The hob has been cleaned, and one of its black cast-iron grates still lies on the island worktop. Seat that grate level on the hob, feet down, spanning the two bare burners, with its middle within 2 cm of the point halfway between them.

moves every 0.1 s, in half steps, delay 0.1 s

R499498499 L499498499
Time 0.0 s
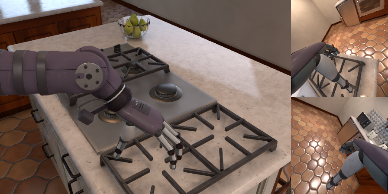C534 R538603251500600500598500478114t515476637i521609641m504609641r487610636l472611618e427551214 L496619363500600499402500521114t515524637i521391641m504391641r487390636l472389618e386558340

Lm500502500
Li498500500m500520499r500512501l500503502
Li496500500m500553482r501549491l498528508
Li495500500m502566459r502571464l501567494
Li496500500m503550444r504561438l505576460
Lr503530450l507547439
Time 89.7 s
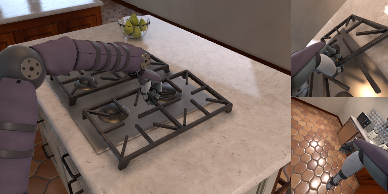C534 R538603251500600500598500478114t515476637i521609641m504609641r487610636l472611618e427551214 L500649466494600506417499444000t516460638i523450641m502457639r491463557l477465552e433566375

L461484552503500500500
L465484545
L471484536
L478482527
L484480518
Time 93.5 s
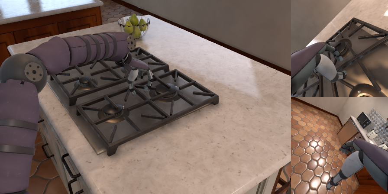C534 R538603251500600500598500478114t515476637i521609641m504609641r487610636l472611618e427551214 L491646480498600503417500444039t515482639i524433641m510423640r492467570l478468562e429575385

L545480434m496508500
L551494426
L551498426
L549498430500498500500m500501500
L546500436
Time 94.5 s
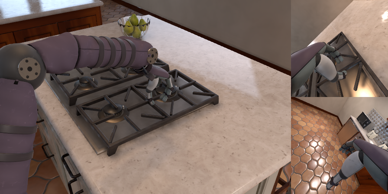C534 R538603251500600500598500478114t515476637i521609641m504609641r487610636l472611618e427551214 L508642457498600503418500443034t515482639i524433641m506434641r492467570l478468562e436563370

L499500496
hold
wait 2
L497518500t500496500i500505500m500505500
L496536501e493512521
L494550503t500496500i500505500m500505500e491516525
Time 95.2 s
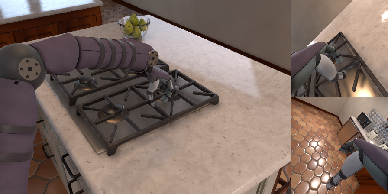C534 R538603251500600500598500478114t515476637i521609641m504609641r487610636l472611618e427551214 L509644456498600503418500443030t515481639i524436641m506436641r492467570l478468562e436563370

L494548503499502499500t500496500i500505500m500505500e494516523
L494538500i500505500m500505500e498512516
L496526499t500497500i500505500m500505500e500508511
L497512497500500500500t500496500i500505500m500505500
Li500505500m500505500
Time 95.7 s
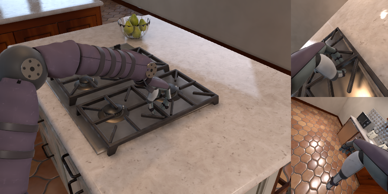C534 R538603251500600500598500478114t515476637i521609641m504609641r487610636l472611618e427551214 L508653457498600502417499444017t515476639i524443641m506444641r492467570l478468562e435565374

Lt500496500i500505500m500505500
Lt500496500i500505500m500506500
Lt500496500i500501499m500500499
Lt500496500i500500499m500499499
Lt500496500
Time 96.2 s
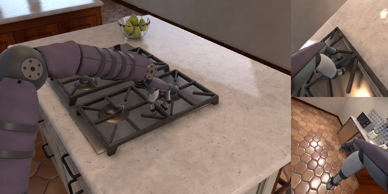C534 R538603251500600500598500478114t515476637i521609641m504609641r487610636l472611618e427551214 L508654457498600502417499444007t515470640i524448641m506448641r492467570l478468562e435566374

Lt500495500
Lt500495499i499503499m500504499
Lt501484494i498509496m499510495r500500497l500500498
Lt502473489i496515493m499515492r500500496l500500497
Lt503471488i496516493m499515492
Li497515493r500500496l500499497
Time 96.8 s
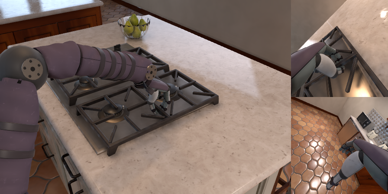C534 R538603251500600500598500478114t515476637i521609641m504609641r487610636l472611618e427551214 L508655456497600502417499444000t515464638i523450639m506452639r492467567l478468560e435566374

L501486501i498514494l500499497
L500482503500500497500t502475489m499510495r500499497l500499497
L500478503499500496500t502474489i496514494r500499497l500499497
L499476504499500496500
L500472506499500496500i496516493r499499497l500499497
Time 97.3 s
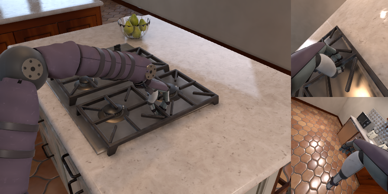C534 R538603251500600500598500478114t515476637i521609641m504609641r487610636l472611618e427551214 L507655456498600500417498444000t516462638i523451640m506454639r492466562l478466555e434566375

L500472506499500496500
L500470506499500496500t503473488i497516493m499512493r500499497
Lr500499498l499499499
hold
Li495515492r500498499
